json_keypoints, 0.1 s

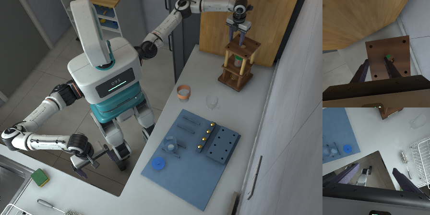R 429 -272 1095, 0 0 -100, 0 -100 0, 128. L 199 751 1073, -1 7 -100, 97 26 1, 56. Base. Camera 981 -167 2198, -49 23 -84, 55 83 -10
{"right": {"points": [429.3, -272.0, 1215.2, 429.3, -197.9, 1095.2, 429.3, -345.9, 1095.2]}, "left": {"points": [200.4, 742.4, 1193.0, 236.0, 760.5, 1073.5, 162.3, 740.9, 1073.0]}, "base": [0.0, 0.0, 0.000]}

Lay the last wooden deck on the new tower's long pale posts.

{"right": {"points": [429.1, -272.1, 1215.2, 429.1, -198.0, 1095.3, 429.1, -346.0, 1095.2]}, "left": {"points": [200.0, 741.8, 1191.0, 244.5, 762.3, 1071.7, 153.5, 738.1, 1070.8]}}
